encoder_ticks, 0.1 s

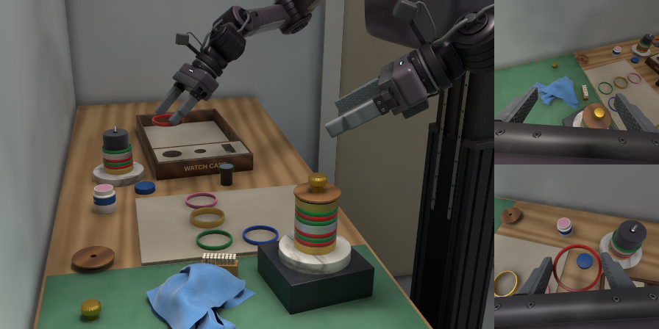R joints 11 53 -29 116 -31 -49 -102, 549 -222 177, 72 8 -69, 11 -99 0, 69. L joints -20 47 43 122 -74 2 -123, 458 332 323, 67 -51 -54, -61 -79 -1, 110. Torso joints 821. Base. Camera 922 1054 587, -37 -85 -37, -91 40 0
2176,2652,1720,3365,1698,1496,885,69,1825,2582,2542,3439,1206,2073,653,110,821,0,0,2048

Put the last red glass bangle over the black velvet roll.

2208,2638,1752,3284,1668,1525,884,63,1825,2582,2542,3439,1206,2073,652,110,821,0,0,2048
